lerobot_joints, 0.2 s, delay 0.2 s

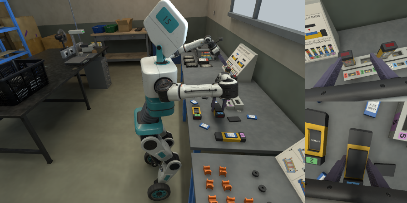R joints 101 28 -107 99 -81 78 -10, 448 -104 877, -2 0 -100, 98 -20 -2, 58. L joints 89 50 -66 75 -99 72 5, 682 322 1067, 60 -21 -77, -31 -95 2, 85. Torso joints 326. Base. Camera -91 -1031 1595, 7 85 -53, 99 -12 -6
{"right_j1.pos": 101.4, "right_j2.pos": 27.9, "right_j3.pos": -106.9, "right_j4.pos": 99.1, "right_j5.pos": -80.6, "right_j6.pos": 77.8, "right_j7.pos": -9.8, "right_grip.pos": 45, "left_j1.pos": 89.1, "left_j2.pos": 50.4, "left_j3.pos": -66.1, "left_j4.pos": 74.9, "left_j5.pos": -99.3, "left_j6.pos": 72.4, "left_j7.pos": 5.4, "left_grip.pos": 66, "t1.pos": 325.7, "forward.pos": 0.0, "left.pos": 0.0, "turn_left.pos": 0.0}

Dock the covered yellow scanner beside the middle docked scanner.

{"right_j1.pos": 104.1, "right_j2.pos": 21.8, "right_j3.pos": -103.6, "right_j4.pos": 83.8, "right_j5.pos": -66.3, "right_j6.pos": 88.3, "right_j7.pos": 10.0, "right_grip.pos": 37, "left_j1.pos": 78.1, "left_j2.pos": 65.0, "left_j3.pos": -59.9, "left_j4.pos": 103.3, "left_j5.pos": -91.8, "left_j6.pos": 57.4, "left_j7.pos": 6.9, "left_grip.pos": 66, "t1.pos": 325.9, "forward.pos": 0.0, "left.pos": 0.0, "turn_left.pos": 0.0}
